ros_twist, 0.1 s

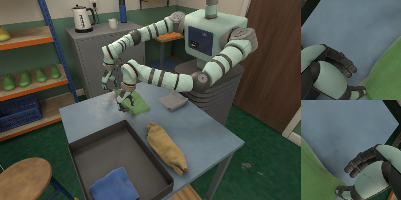R 618 -136 50, -38 0 -92, 92 7 -38, 27, tips 13 20 104, 18 58 105, 4 59 105. L 617 68 52, -38 0 -93, -92 8 37, 27, tips 13 -19 104, 17 -59 105, 3 -59 105. Base. Camera 858 672 576, -41 -68 -60, -85 52 -1

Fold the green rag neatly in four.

right_twist: {linear: {x: -0.032, y: -0.001, z: 0.039}, angular: {x: 0.01, y: -0.27, z: -0.01}}
right_gripper: {position: 0.027}
right_thumb: {thumb_x: 0.000, thumb_y: 0.000, thumb_z: 0.000}
right_index: {index_x: 0.000, index_y: 0.000, index_z: 0.000}
right_middle: {middle_x: 0.000, middle_y: 0.000, middle_z: 0.000}
left_twist: {linear: {x: -0.033, y: 0.006, z: 0.041}, angular: {x: 0.01, y: -0.25, z: -0.08}}
left_gripper: {position: 0.027}
left_thumb: {thumb_x: 0.000, thumb_y: 0.000, thumb_z: 0.000}
left_index: {index_x: 0.000, index_y: 0.000, index_z: 0.000}
left_middle: {middle_x: 0.000, middle_y: 0.000, middle_z: 0.000}
cmd_vel: {linear: {x: 0.000, y: 0.000}, angular: {z: 0.00}}
